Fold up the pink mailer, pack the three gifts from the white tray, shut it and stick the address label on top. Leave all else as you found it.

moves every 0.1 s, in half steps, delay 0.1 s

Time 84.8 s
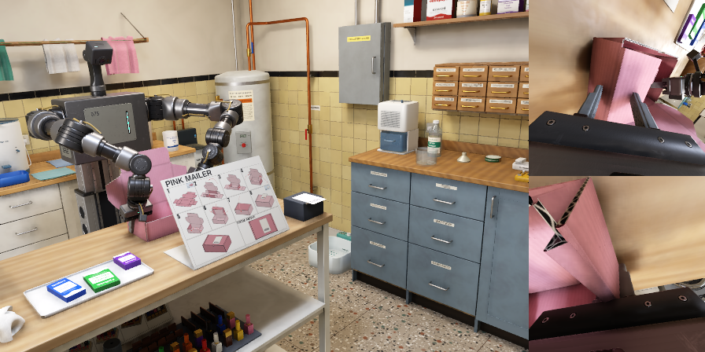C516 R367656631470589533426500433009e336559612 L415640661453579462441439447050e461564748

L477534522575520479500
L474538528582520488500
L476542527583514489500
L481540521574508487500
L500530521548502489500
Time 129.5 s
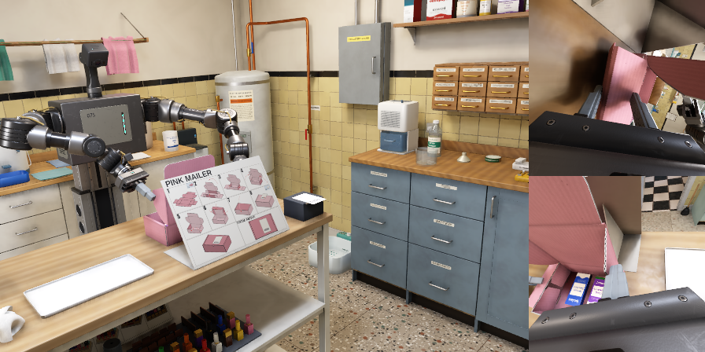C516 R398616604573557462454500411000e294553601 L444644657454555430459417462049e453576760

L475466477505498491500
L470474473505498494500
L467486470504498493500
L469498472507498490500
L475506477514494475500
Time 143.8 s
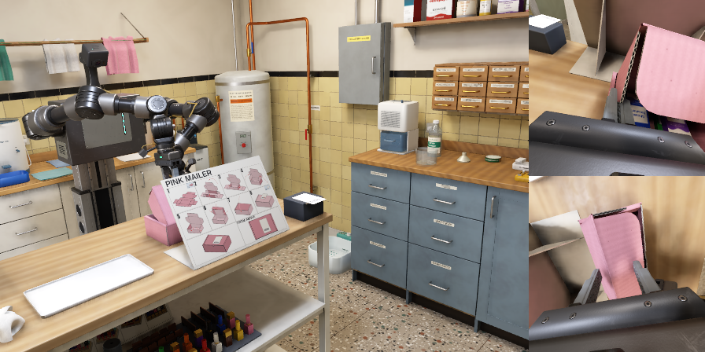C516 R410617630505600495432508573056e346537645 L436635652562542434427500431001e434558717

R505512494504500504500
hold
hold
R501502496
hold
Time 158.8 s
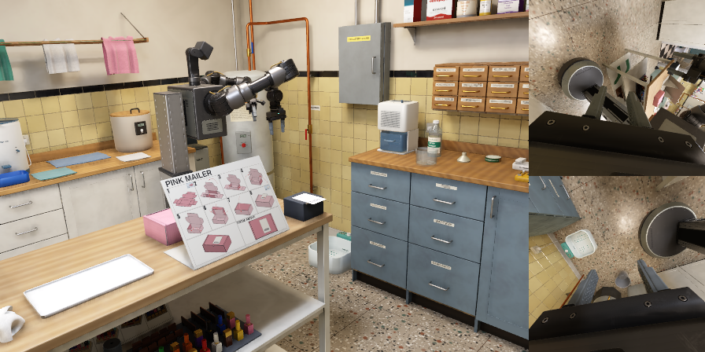C516 R521615875503600502415504448070e534524819 L491606970510570430509429430035e424539993

R501500499 B559496426
B561496424
L503500497 B563495421
B565495418
B567495418
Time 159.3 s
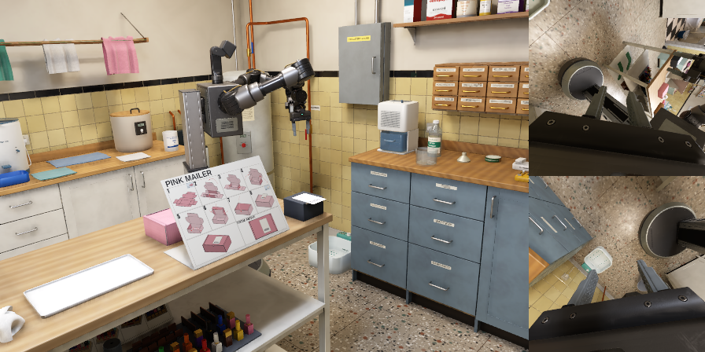C516 R555615852503600501403504475070e550524794 L554606951489570430489429431035e496539992

B567495417
B568494414
B570494413
B570494414
B569494415
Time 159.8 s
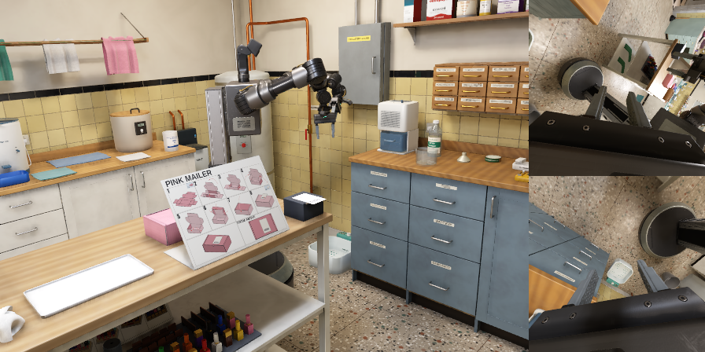C516 R580615820504600500400504503070e559524769 L608606915469570436469429437035e557539974

B568494415
B569494415
B567494417
B566494419
B565494420
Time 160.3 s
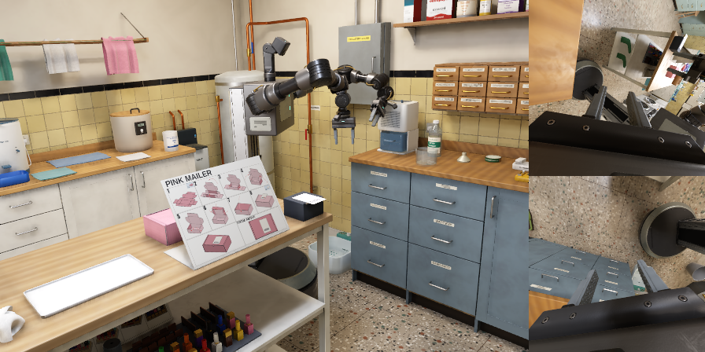C516 R597615773503600499407503538070e559524729 L656606852449570451449429451035e635539920

B563495423
B560495426
B558495429
B556495431
L497498500 B553496436
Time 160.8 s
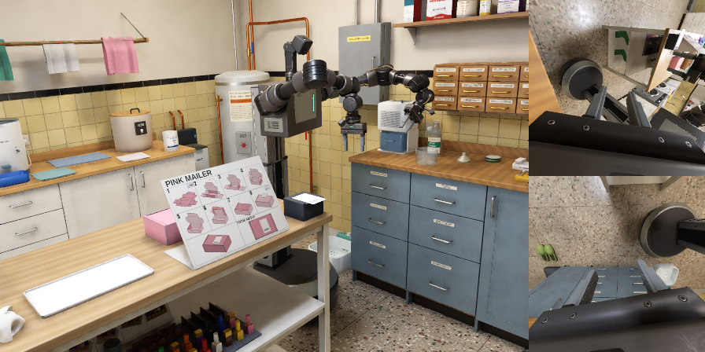C516 R598615732503600498422503562070e549524701 L678606792437570467438429467035e676539864

B550496440
B546497445
L497498503 B543497449
B540497454
B536498459
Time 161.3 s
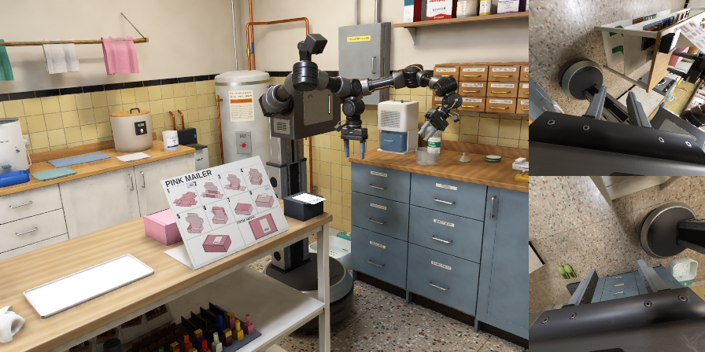C516 R592615705502600497436503577070e539524686 L682606748432570480432429481035e693539823

R500500500 B531498467
L500498506 B527498471
B522499476
B518499483
R502498504 L500498506 B514499486
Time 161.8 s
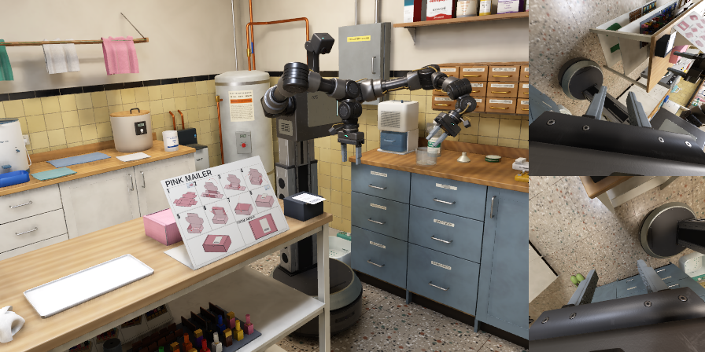C516 R585615686502600497447503585070e529524674 L680606717430571490430429490035e702539785

B509499491
B505499495
B501499495
B500499489
B500499477
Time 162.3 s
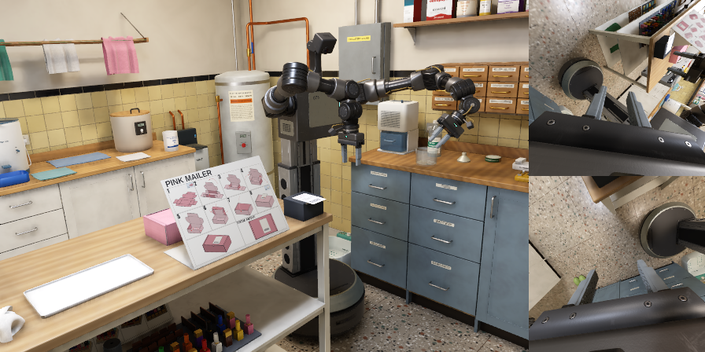C516 R584615684502600497449503586070e527524672 L679606712430570491430429492035e703539779

R496500499 L496498496 B500499466
B499499457
B500499448
R497500500 L497500500 B500499441
B500499435
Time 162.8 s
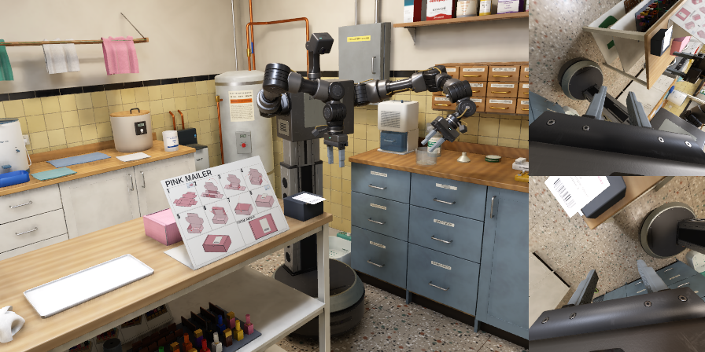C516 R563615680501600497464503593070e505524678 L662606693429570503430429503035e696539755

R497500500 B499499429
B499499424
L497498500 B499499421
L497498500 B499499418
B499499419
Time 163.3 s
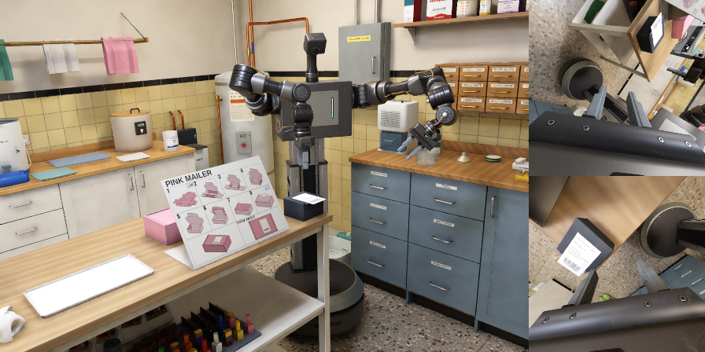C516 R531615683500600497488503599070e478524693 L630606670432570521433429521035e681539725

B499499420
B499499424
B499499427
B499499432
B499499440
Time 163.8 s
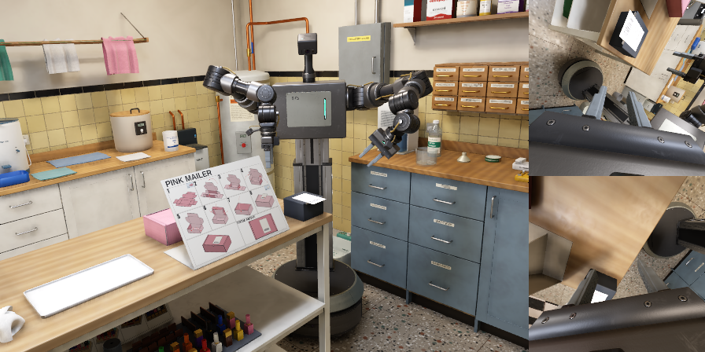C516 R495615696499600497519503598070e445524725 L584606653442571541442429540035e647539688

B499499448
L504500501 B499499457
B499499467
R503498500 B499498476
B499498487
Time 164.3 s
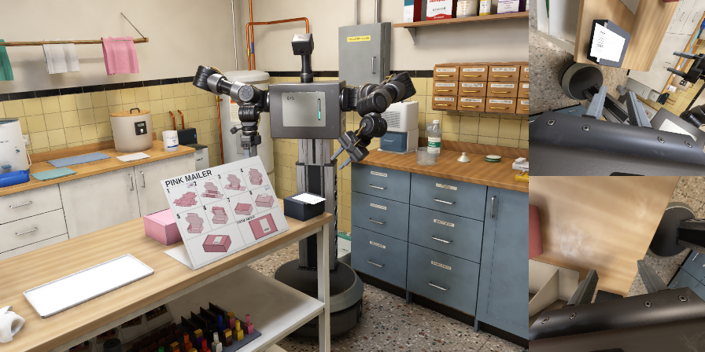C516 R480615706499600497533503594070e435524741 L563606651448571548448429548035e631539677

R504500498 L504500501
R504500498
hold
hold
hold
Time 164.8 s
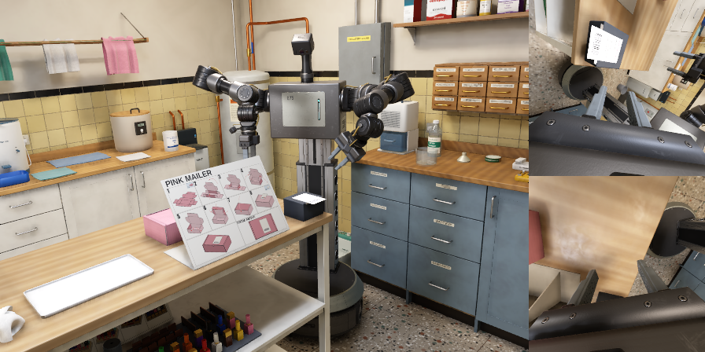C516 R479615707499600497534503594070e434524743 L561606651449570549449429549035e628539675

hold
L480532490500502500500 B500500500
L461564481500504500500
L445588474500506500500
L441588473500506500500
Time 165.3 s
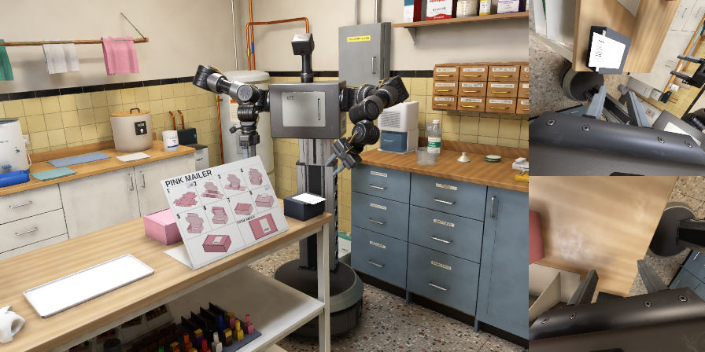C516 R479615706499600497534504594070e434524743 L555616648450570551450429550035e618545672

L444584476499506499500
L452574478497506500500
L470546486
hold
hold
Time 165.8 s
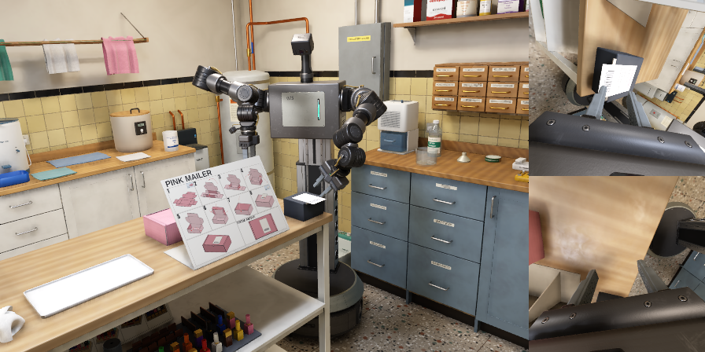C516 R479615706499600497534503594070e434524743 L545630644452571552452429552035e601556672

hold
hold
L500500500
hold
L500500497
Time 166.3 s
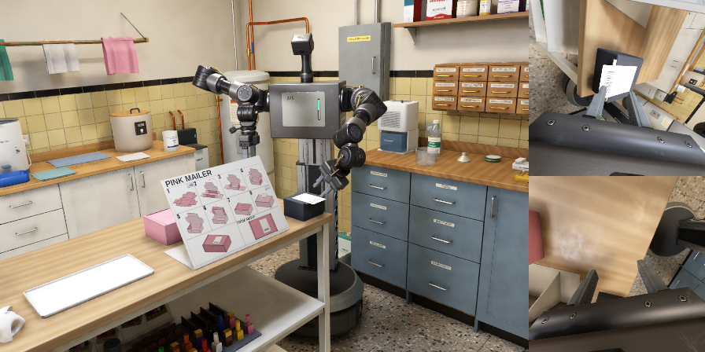C516 R479615707499600497534503594070e434524743 L546630644452571552452429552035e601556672

hold
hold
hold
L499518501
L499538501
L499550504
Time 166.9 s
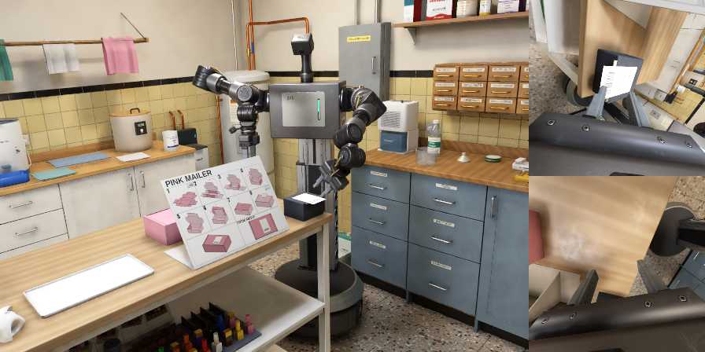C516 R479615707499600497534504594070e434524743 L545632643452571552452429552035e600559672

L497546503
L491530510
L487512515500500500500
L487498515
L493494510
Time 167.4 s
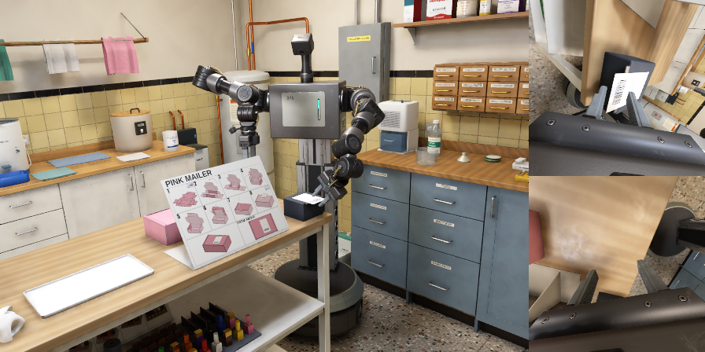C516 R479615706499600497534503594070e434524743 L544640645452571552452429552035e599563672

L497488503
L499484501
L497482503
L496482504
L496484504
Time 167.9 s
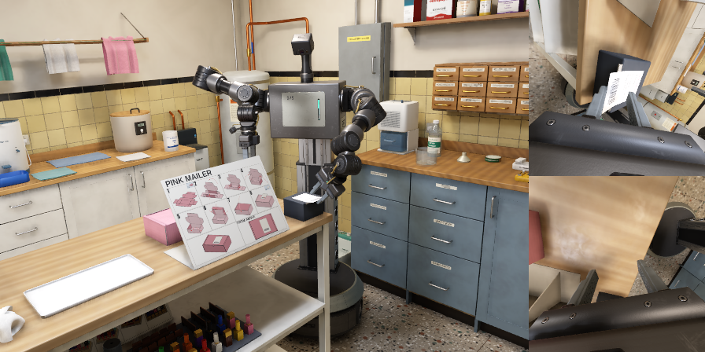C516 R479615706499600497534503594070e434524743 L543637646452571552452429552035e601561672

L496486504
L496494504
L496502507
hold
hold
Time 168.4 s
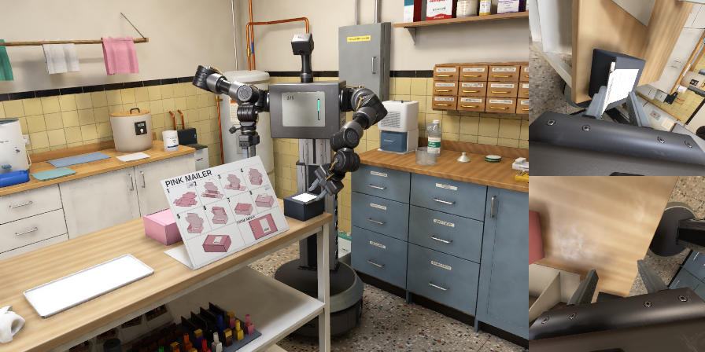C516 R479615707499600497534503594070e434524743 L542635648452571552452429552035e602559672

L500500500
hold
hold
L500500500500500500464
hold
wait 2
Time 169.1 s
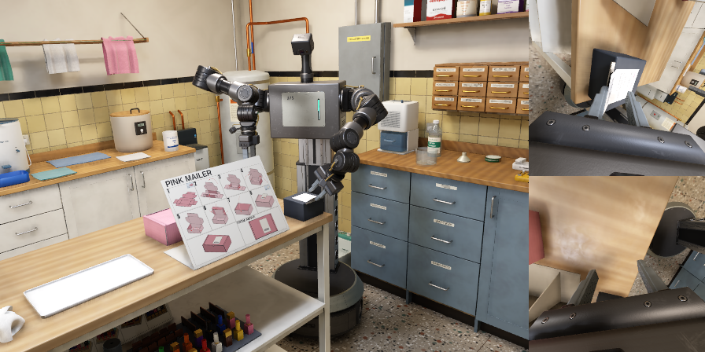C516 R479615707499600497534503594070e434524743 L541635648452571552452429552024e602559672

hold
hold
L495496506
L497490503
L497480503
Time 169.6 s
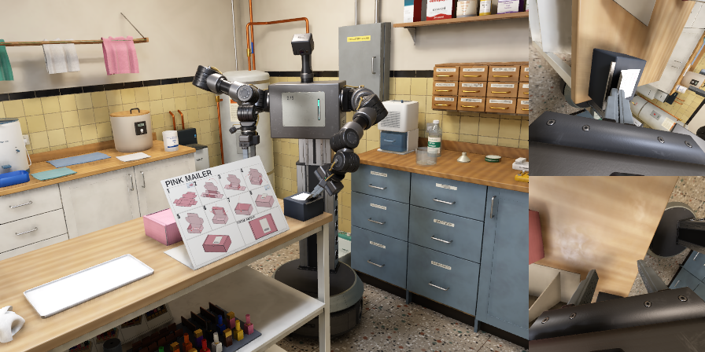C516 R479615707499600497534503594070e434524743 L541635648452571552452429552000e602559672

L495474506
L489464512
L483454519
L477446528
L468442536
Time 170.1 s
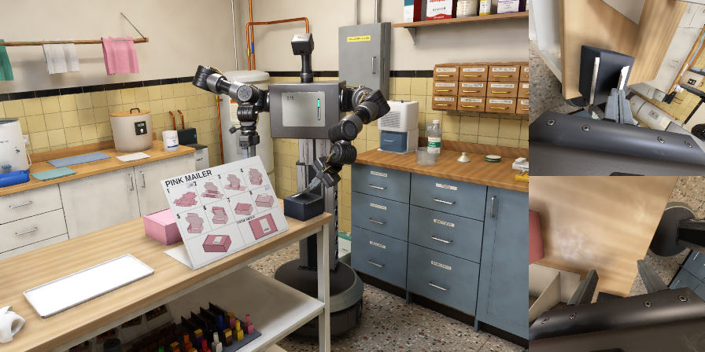C516 R479615707499600497534503594070e434524743 L538625652452571552452429552000e605553672

L468440538
L470436533
L480434522
L489434512
L497450506
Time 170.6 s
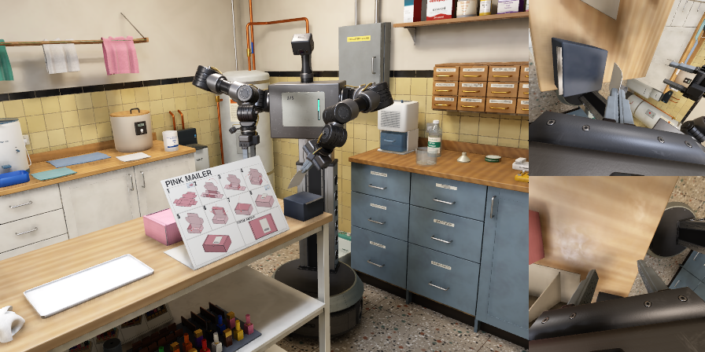C516 R479615707499600497534503594070e434524743 L532610658452571552452429552000e609545672

L500472500
L500492500
hold
hold
B500500502
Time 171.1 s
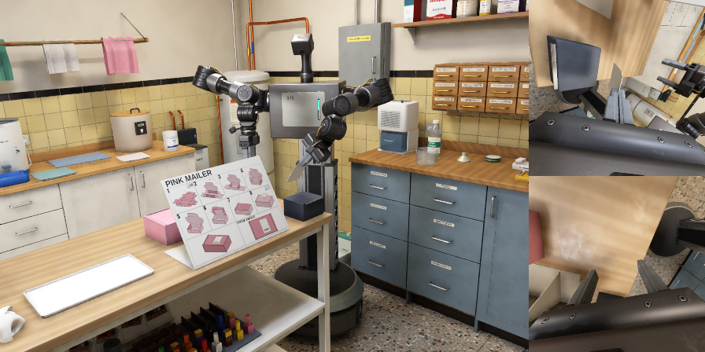C516 R479615707499600497534503594070e434524743 L532606658452571552452429552000e609543673

B500500509
B499500520
L504500498 B499500532
R506498500 B499500542
B499500551
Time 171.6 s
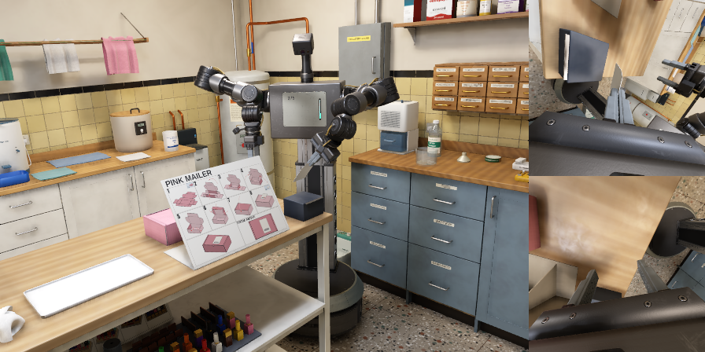C516 R488615701499600497526503597070e440524733 L545606657448571548448429548000e620542678

R504500498 B499500558
L501500501 B498500566
B498500572
B498500576
L503498503 B498500580
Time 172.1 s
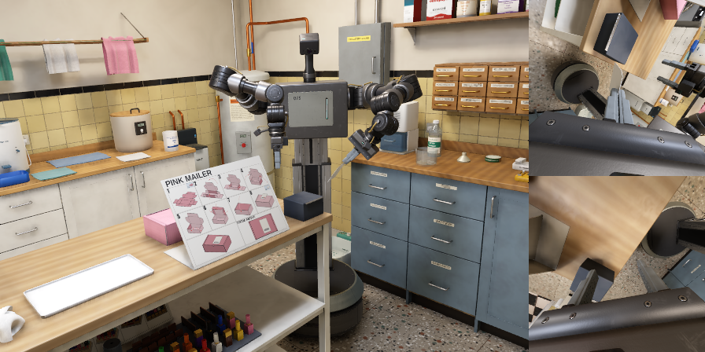C516 R513615689500600497504503600070e456524713 L578607659439571535439429535000e643543693

B498500582
R501498501 L501498501 B499500581
B499500580
B498500577
B498500573
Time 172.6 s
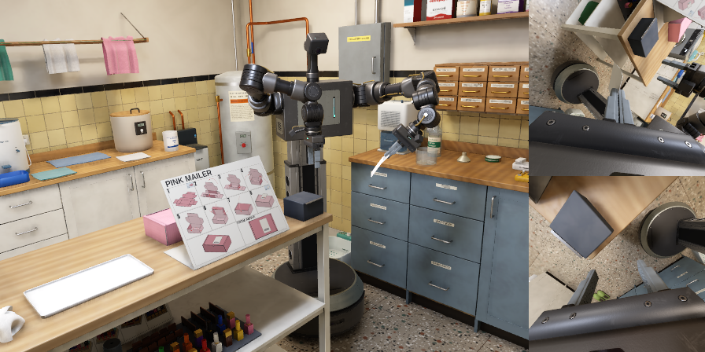C516 R550615682501600497475503597070e489524689 L621606673431571515431429516000e673542725

B498500567
B499500560
B499500552
L496500499 B499500543
R496500499 B499500533
